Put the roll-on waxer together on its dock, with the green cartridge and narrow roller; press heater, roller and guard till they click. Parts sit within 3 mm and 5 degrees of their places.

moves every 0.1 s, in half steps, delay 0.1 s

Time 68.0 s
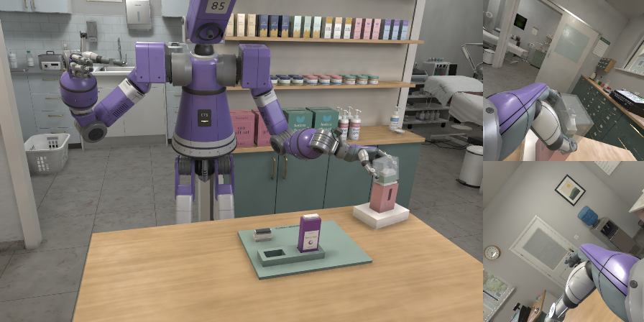C520 R409529499594503465465497406096t515488623i521606624m504606625r487607622e363594575 L619609516548546426414510450065t514494624i524414625m507414625r490457556e549613606

L511502498500502512500
L511502498503502515500
L509502498506502513500t502478499e523488494
L507502497508502512500e522488494
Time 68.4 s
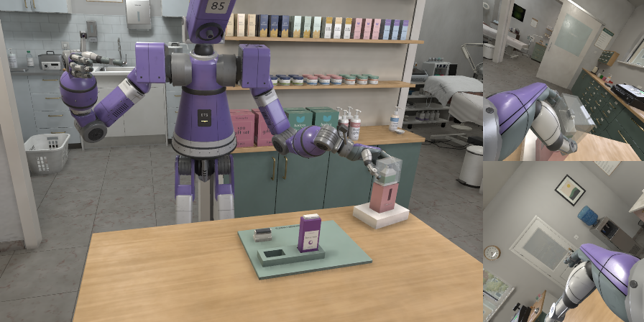C520 R409529499594503465465497406096t515488623i521606624m504606625r487607622e363594575 L621609515542553426412503452065t514495624i523415625m507415625r490457556e552612604

L504502499508502510500
L502504500505502507500
L498506502
L498506502
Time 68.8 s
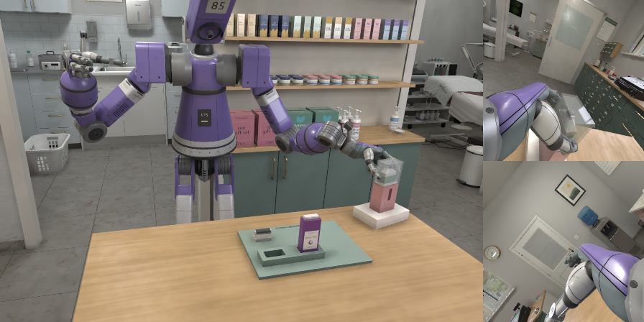C520 R409529499594503465465496406096t515488623i521606624m504606625r487607622e363594575 L620610516539556427412500453065t515494625i524415625m507415625r490457556e553611604

hold
hold
L500506500t502466495i499516499m499516497
L498510500t503456490i498521497m499521495
L498514500t502455489i498522497
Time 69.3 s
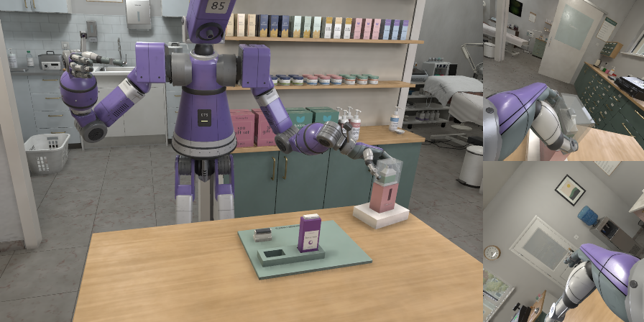C520 R409529499594503465465496406096t515488623i521606624m504606625r487607622e363594575 L620610516539556427412501453064t516493625i524414625m507415625r490457556e553611604

L498520498t502455489i498523497m499522495
L500524498
L500528500
L500532498
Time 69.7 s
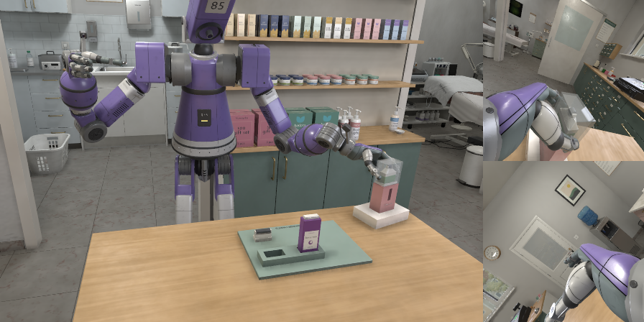C520 R409529499594503465465496406096t515488623i521606624m504606625r487607622e363594575 L620611516540555427412501453063t519493625i525414625m508414625r490457556e552611605

L498534498
L500536498
L501538496
L501538496
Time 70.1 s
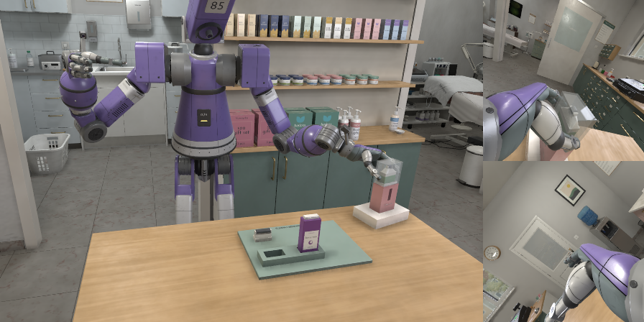C520 R409529499594503465465497406096t515488623i521606624m504606625r487607622e363594575 L620611516540554426412502453063t521492624i526414625m509414625r490457556e551612605

L501536496
L501526496
L503516496
L503506496
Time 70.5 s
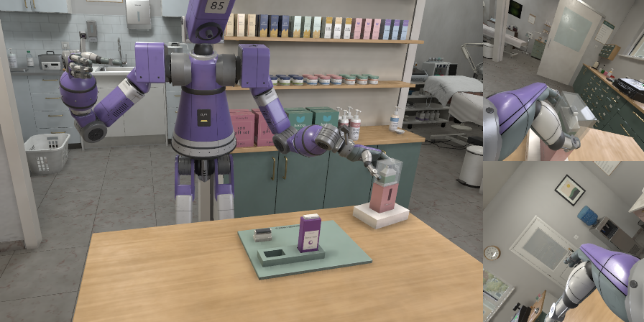C520 R409529499594503465465497406096t515488623i521606624m504606625r487607622e363595575 L620611516540555427412502453063t520493624i525414625m508414625r490457556e552612605

L503498496e509496496
L503494496e511494498
L502490498t502455489
L502490498
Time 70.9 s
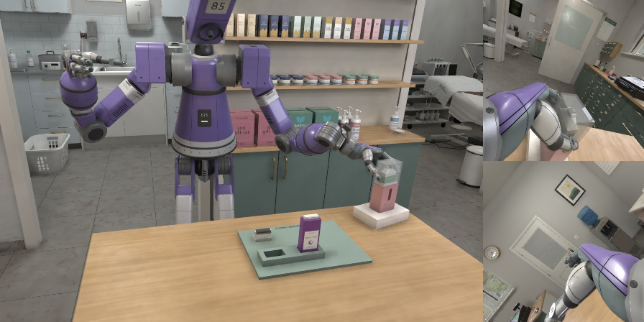C520 R409529499594503465465496406096t515488623i521606624m504606625r487607622e363594575 L620610516539557428412501453063t516493624i524414625m507414625r490457556e553611604

L502490500
L500490500
Lt506455489
hold
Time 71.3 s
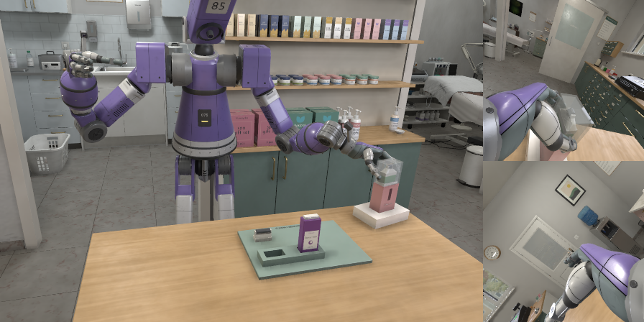C520 R410529499594503465465496406096t515488623i521606624m504606625r487607622e363594575 L620610515539557427412500453063t514492624i523414625m506414625r490457556e553611604

hold
Lt508455489m499523494
hold
hold
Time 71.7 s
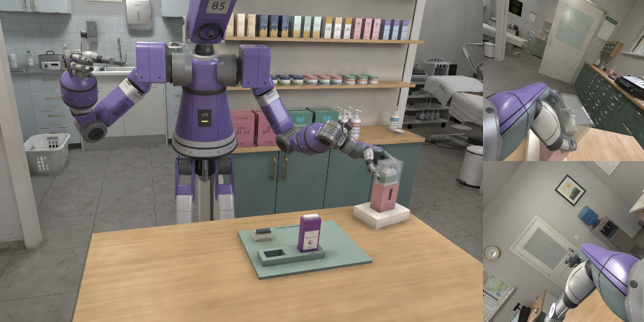C520 R410529499594503465465496406096t515488623i521606624m504606625r487607622e363594575 L621610515539557427412500453063t514492624i523414625m505414625r490457556e554611604

Lt509455489
hold
hold
hold
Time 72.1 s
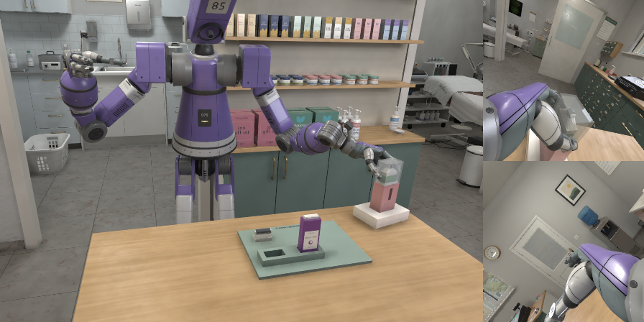C520 R410529499594503465465496406096t515488623i521606624m504606625r487607622e363594575 L620610515539557427412500453063t516493625i523414625m505414625r490457556e554611604

hold
L498502502t505467495i499517499m501516497
L498506502t502490500i500505500m500505500
L497506504t500501500i500499500m500499500
Li500498500m500498500
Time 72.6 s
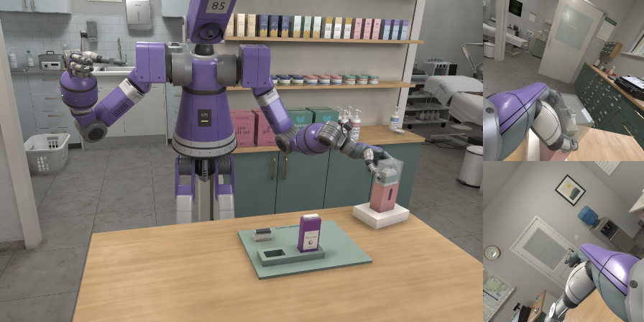C520 R409529499594503465465496406096t515488623i521606624m504606625r487607622e363594575 L620610515539556427412501453066t515495625i523414625m505414625r490457556e553611604

L502504502t501500500i500497500m500497500
L499504504t501500500i500497500m500497500
L493494513t501504500i500494500m500494500r500501502
L487482524t500509499i501489500m500490500r500501505
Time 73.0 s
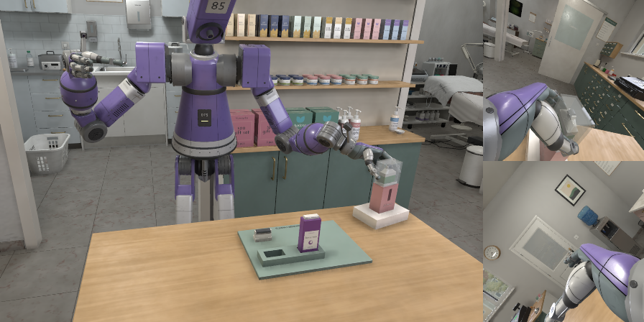C520 R409529499594503465465497406096t515488623i521606624m504606625r487607622e363594575 L620610516539556427412501453072t516498624i523410625m505411625r490457556e553611605

L478466541t500513499i501487500m501487500r500501505
L471456554t499507500i501492500m501492500r500501505e498498542
L463450566t499501500i500499500m501498500r500501505e496498552
L460450574i500503501r500501504e489498557
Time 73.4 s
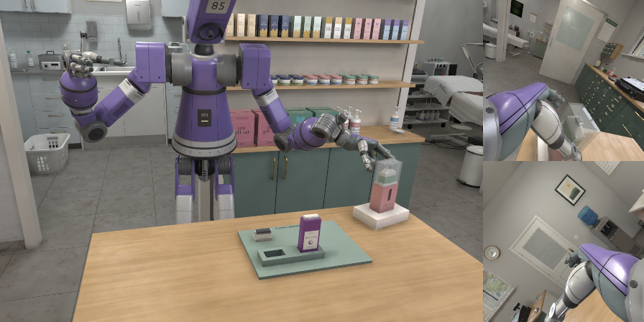C520 R409529499594503465465497406096t515488623i521606624m504606625r487607622e363595575 L615602525539556427412500453096t515509624i524397625m506398626r490459562e552611613

L460460574i500502500r500501503e481498555
L465468565i500499499e480498551
L474480550e482500539
L484488532e489500524
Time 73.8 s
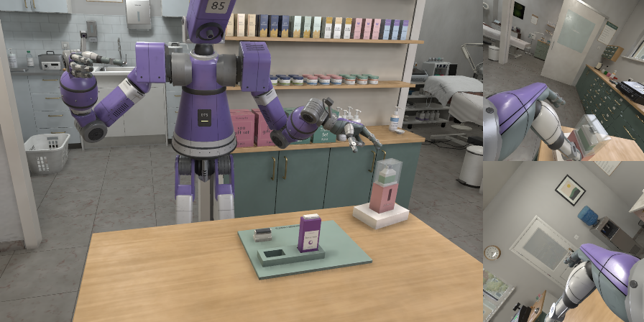C520 R409529499594503465465497406096t515488623i521606624m504606625r487607622e363595575 L607594541539556427412500453091t515507624i523404627m506399626r490460566e548610623

L491494515
hold
hold
hold
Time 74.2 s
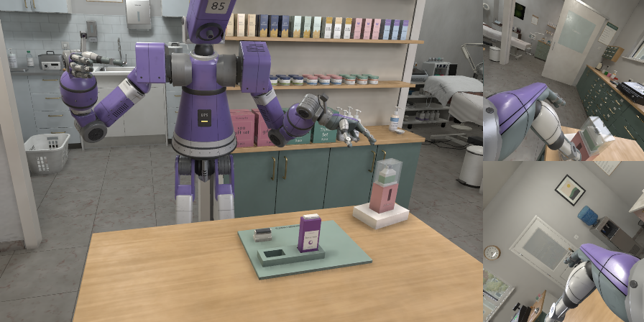C520 R409529499594503465465497406096t515488623i521606624m504606625r487607622e363594575 L606593543539556427412500453090t515507624i523404627m506399626r490460566e548610625

hold
hold
hold
hold
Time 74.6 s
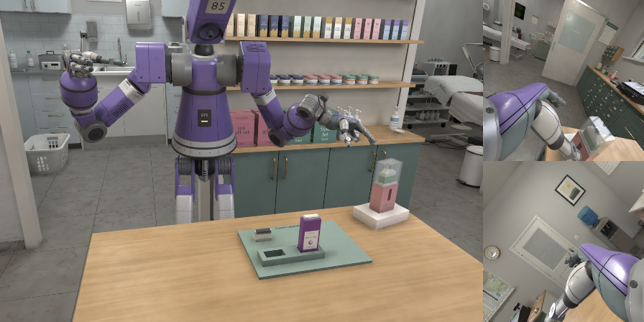C520 R409529499594503465465496406096t515488623i521606624m504606625r487607622e363594575 L606593543539557427412500453090t515507624i523404627m506399626r490460566e548610625

hold
hold
hold
hold
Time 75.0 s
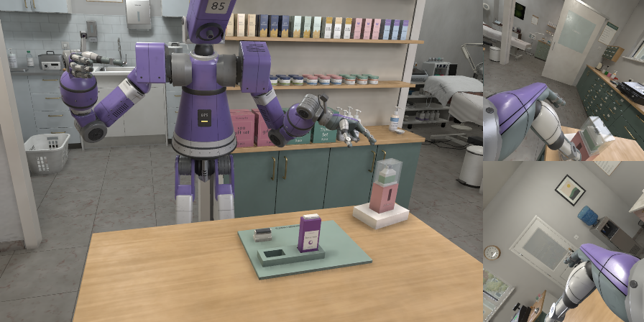C520 R409529499594503465465496406096t515488623i521606624m504606625r487607622e363594575 L606593543539557427412500453090t515507624i523404627m506399626r490460566e548610625

done
